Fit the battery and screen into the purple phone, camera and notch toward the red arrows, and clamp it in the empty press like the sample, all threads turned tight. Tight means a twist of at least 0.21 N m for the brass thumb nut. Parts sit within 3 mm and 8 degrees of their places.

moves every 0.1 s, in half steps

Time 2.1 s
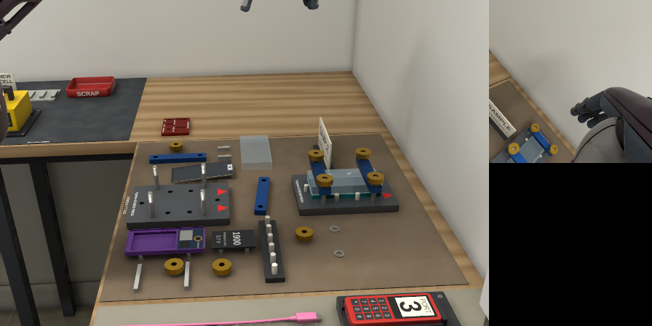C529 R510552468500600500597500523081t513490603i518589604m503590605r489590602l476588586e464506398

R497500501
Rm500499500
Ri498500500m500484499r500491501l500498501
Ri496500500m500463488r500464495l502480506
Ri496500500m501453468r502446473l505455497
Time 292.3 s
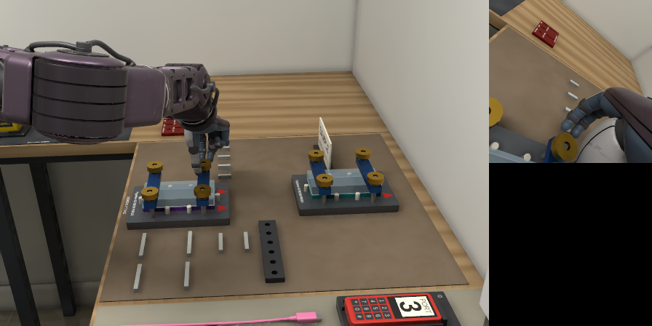C529 R478619466499600499517501599035t512516604i520563606m505563605r491534556l482533550e456554383

R500498500501414498500
R497498501502410501500
R496498500502398501500
R496498500502396501500
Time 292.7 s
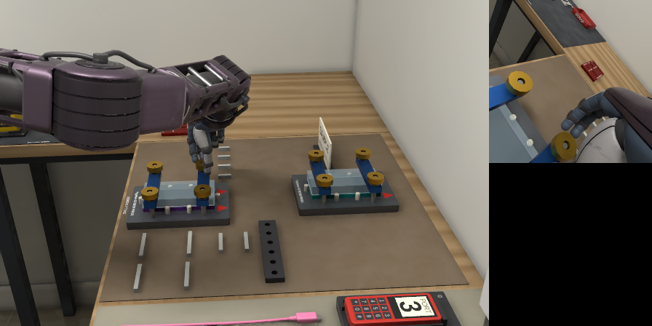C529 R478619465500600500457500590035t512516604i520563606m505563605r491534556l482533550e459559389

R496498503502426501500
hold
hold
R496500498t500505500i500494500m500495500
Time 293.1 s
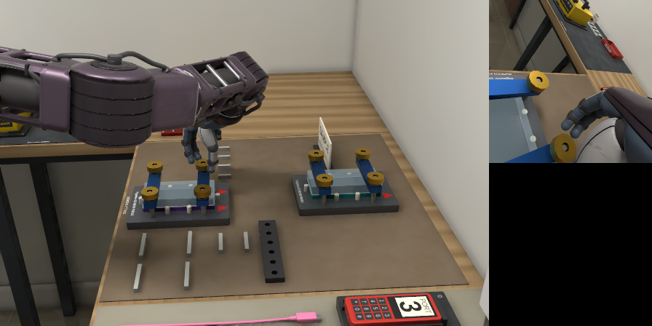C529 R478619466499600500438499578035t512516604i520563606m505563605r491534556l482533550e461561395

hold
Ri500494500m500495500
Rt500504500i500493500m500495500
Ri500494500m500495500
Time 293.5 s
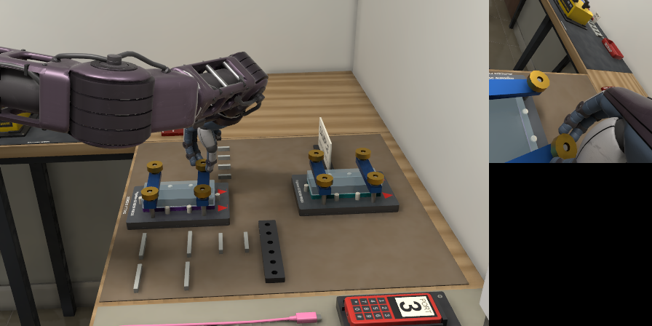C529 R478619466499600500438500578022t512521604i520555606m505557606r491534556l482533550e461561395

Rt500504500i500493500m500499500
Rt501506498i499495498m500496498
Rt502519494i498490496m499491496r500500498l501501498
Rt503529488i497485493m499485493
Rt503530487i497484493m499485493r500500497
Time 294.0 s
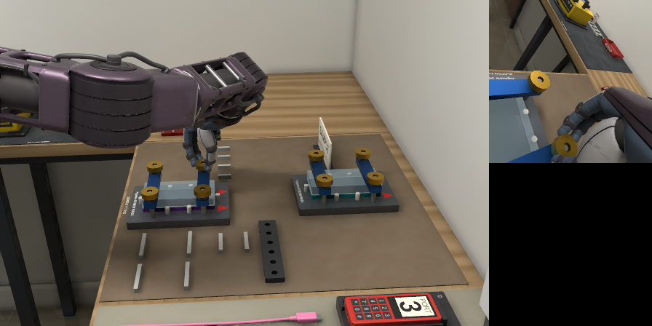C529 R478619466499600500438500578018t513524604i520553605m505556605r491534554l482533548e460562395

R499498502501508498500i497483493m500484493l501500498
R499498502499542497500i497484494r500500498e492484470
R499498502498576499500r500500498l500500498
R500498500500598500500r500500498l500500498
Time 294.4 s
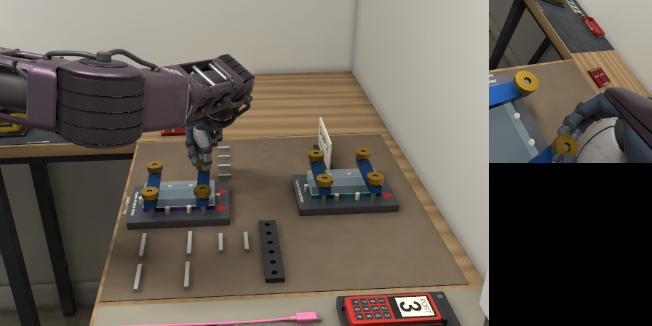C529 R478619466500600499465501594018t512524604i521553605m507556605r491534552l482533546e459559390

R500498500500604500500
R500498500500598500500r500500498l500500498
R500500500500588500500
R498500499500586500500
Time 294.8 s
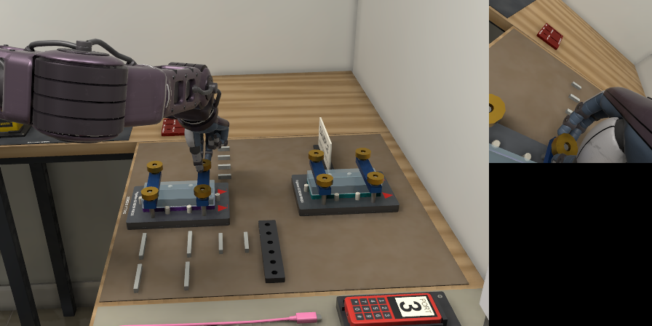C529 R478619466500600499525501597018t512524604i521553605m507556605r492533549l482533544e456554383

R498500499501588498500t504529488m498483493r500501498l500501499
R500500500501594498500
R500500500501598498500
R501500498500604500500
